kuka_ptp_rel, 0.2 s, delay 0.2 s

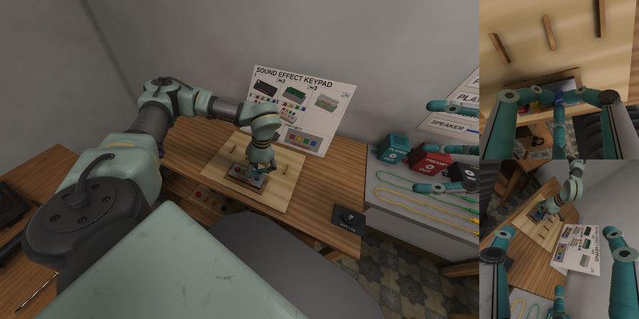R joints 69 46 -39 106 141 -89 61, 479 -107 341, 6 87 -49, 90 16 40, 142, tips 0 -82 147, 71 41 147, -71 41 147. L joints 82 49 -92 119 -132 103 -27, 426 219 59, 1 0 -100, 41 -91 0, 15, tips 0 15 133, 14 -8 133, -13 -8 133. Torso joints 299. Base. Camera 88 46 570, 51 39 -76, 60 -80 0

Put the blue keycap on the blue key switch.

L: PTP_REL {A1 -0.11, A2 -0.03, A3 -0.27, A4 0.33, A5 -0.14, A6 -0.35, A7 -0.88}
L: GRIP(0.4)
L: SET_middle({middle_x -1.5, middle_y -1.0, middle_z 0.9})
